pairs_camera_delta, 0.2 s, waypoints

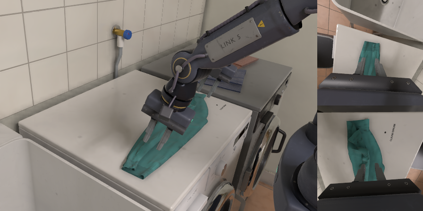R 158 -50 1030, -36 76 54, 86 50 -14, 28. L -11 87 747, -36 76 54, -85 -50 14, 28. Base. Camera 525, 10 -87 -48

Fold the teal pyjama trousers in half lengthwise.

R: position x=-29 y=+7 z=-8 rotation rx=-1.9 ry=+2.7 rz=-1.7 | L: position x=-12 y=-4 z=+14 rotation rx=-1.5 ry=+2.6 rz=-1.8 | base forward=+0 left=+0 turn_left=+0.0
